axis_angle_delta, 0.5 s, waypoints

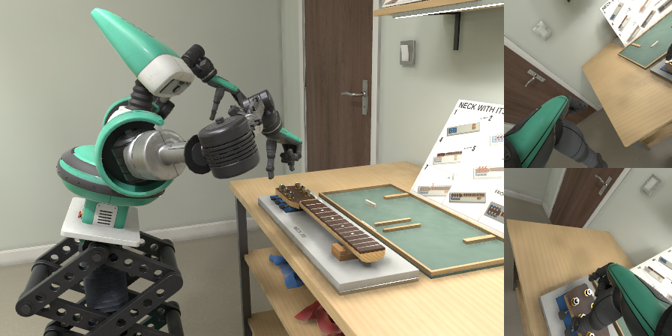R 471 -95 107, 1 1 -100, 82 57 1, 50, tips 18 4 125, 14 95 126, 7 44 74, -10 40 66, -22 39 59. L 403 230 224, 0 0 -100, -100 0 0, 96, tips 15 12 123, 21 -106 124, 4 -106 125, -13 -107 122, -28 -104 102. Base. Camera 88 -1277 432, 24 94 -25, 97 -26 -5

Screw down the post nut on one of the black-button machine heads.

right position: 0.0 0.0 0.1; rotation: 0.00 0.01 1.00 2.2; gripper: 6.5; thumb: -0.2 -1.1 -0.1; index: 0.1 0.2 -0.1; middle: -0.1 0.0 0.0; ring: 0.0 0.0 0.0; little: 0.0 0.0 0.0
left position: 0.0 0.0 0.0
base: 0.0 0.0 0.0
